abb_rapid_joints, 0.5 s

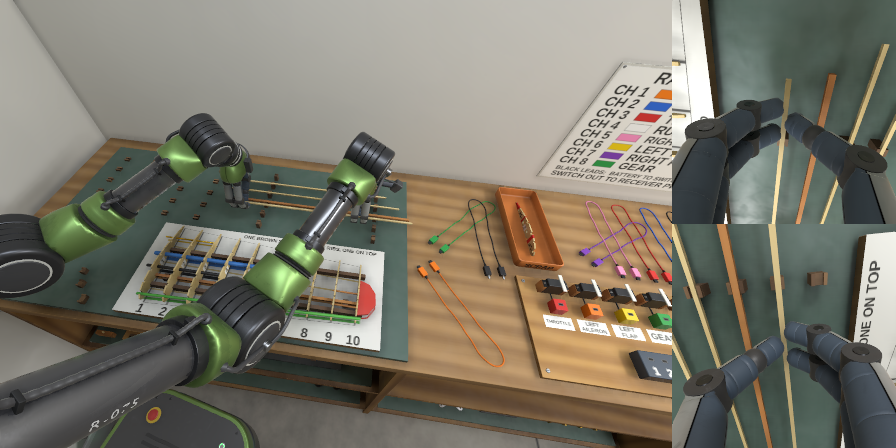R joints 16 37 72 17 -75 153, 712 -375 70, -5 -1 -100, -98 -20 5, 0, tips 0 -9 146, 12 8 148, -12 9 146. L joints -31 38 70 -24 -79 -139, 653 -81 68, -5 -1 -100, 98 19 -5, 0, tips 0 9 145, 12 -8 147, -12 -8 147. Torso joints 619. Base. Camera 224 -458 650, 59 17 -79, 33 -94 4
T_ROB_R: MoveAbsJ [16.1,37.1,71.7,16.5,-75.1,153.0], vmax, fine, tool0;
T_ROB_R: g_MoveTo 0.2;
T_ROB_R: Set_thumb [0.0,-8.6,145.7];
T_ROB_R: Set_index [11.5,8.4,147.5];
T_ROB_R: Set_middle [-11.5,8.9,146.1];
T_ROB_L: MoveAbsJ [-31.4,37.9,69.8,-24.4,-79.2,-138.9], vmax, fine, tool0;
T_ROB_L: g_MoveTo 0.3;
T_ROB_L: Set_thumb [0.0,9.2,144.9];
T_ROB_L: Set_index [11.5,-8.1,146.8];
T_ROB_L: Set_middle [-11.5,-8.4,146.5];
Set_torso [619.1];
Set_base [0.0,0.0,0.0];

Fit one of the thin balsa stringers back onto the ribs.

T_ROB_R: MoveAbsJ [17.1,23.7,98.2,16.9,-88.7,156.1], vmax, fine, tool0;
T_ROB_R: g_MoveTo 0.0;
T_ROB_R: Set_thumb [0.0,-3.8,144.0];
T_ROB_R: Set_index [11.5,3.1,145.6];
T_ROB_R: Set_middle [-11.5,5.8,144.7];
T_ROB_L: MoveAbsJ [-35.4,25.1,95.7,-26.2,-93.4,-141.3], vmax, fine, tool0;
T_ROB_L: g_MoveTo 0.0;
T_ROB_L: Set_thumb [0.0,5.4,143.5];
T_ROB_L: Set_index [11.5,-4.4,145.5];
T_ROB_L: Set_middle [-11.5,-5.6,145.6];
